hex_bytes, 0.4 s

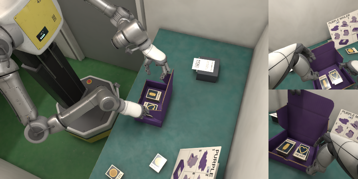R -113 1086 466, 13 96 26, 92 -2 -38, 53, tips 11 4 134, 16 99 136, 6 47 80, -11 43 71. L -23 916 570, -12 97 -22, -95 -5 31, 44, tips 14 -20 134, 25 -81 136, 7 -80 135, -11 -43 71. Base. Camera 1188, -12 87 47, 99 13 0

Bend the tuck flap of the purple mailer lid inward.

77E8217E880681F80388480181B7F38017C97F380080080080080080087E6266487DD8037FEB3880C7B58007FF8508007FF850800800800800800800800
